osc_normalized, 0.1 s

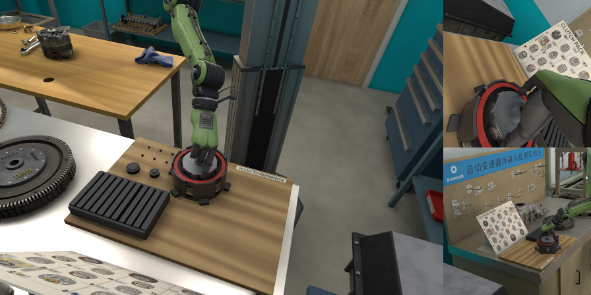R 324 -354 94, 2 -22 -98, 100 -7 3, 61, tips 14 -7 124, 18 93 127, 6 45 63, -10 43 55. Base. Camera 841 -464 617, -71 23 -66, 24 97 7

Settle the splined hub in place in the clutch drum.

[0.000, 0.000, 0.000, 0.000, 0.000, 0.000, 0.04, 0.013, -0.003, 0.003, 0.000, 0.000, 0.000, 0.000, 0.000, 0.000, 0.000, 0.000, 0.000, 0.000, 0.000, 0.000]
